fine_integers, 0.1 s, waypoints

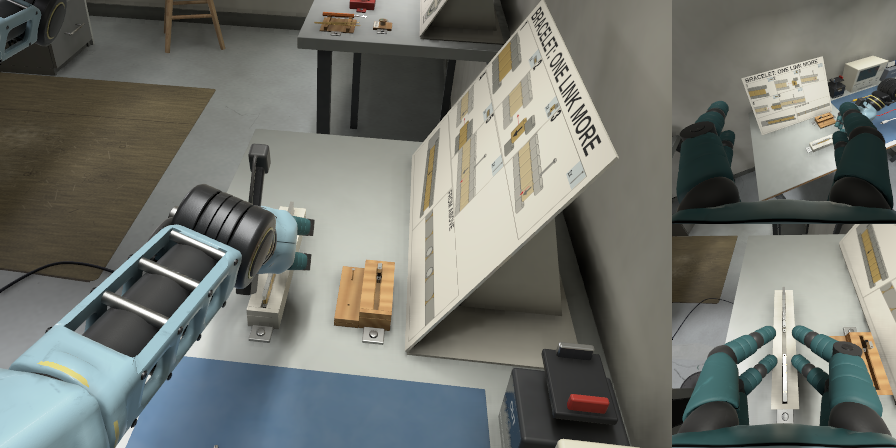R 465 25 77, 18 75 -63, 97 -23 0, 16, tips 19 -16 131, 19 16 131, -19 16 131, -19 -16 131. L 386 309 393, 84 -46 -30, -51 -85 -15, 112, tips 19 66 131, 19 -66 131, -19 -66 131, -19 66 131. Base. Camera 461 -543 527, 11 79 -60, 99 -11 3
46525,2522,7744,-19125,-15121,-9094,1558,1857,-1577,13068,1857,1601,13089,-1857,1618,13075,-1857,-1558,13074,38639,30906,39286,22525,-7602,17272,11170,1856,6612,13103,1857,-6616,13100,-1857,-6616,13100,-1857,6616,13100,0,0,0

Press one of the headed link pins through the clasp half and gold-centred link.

46431,2028,6076,-19065,-15098,-9146,1541,1857,-1460,13076,1857,1613,13084,-1857,1630,13071,-1857,-1569,13069,38646,30834,39302,22524,-7614,17283,11170,1856,6612,13103,1857,-6616,13100,-1857,-6616,13100,-1857,6616,13100,65,4,1
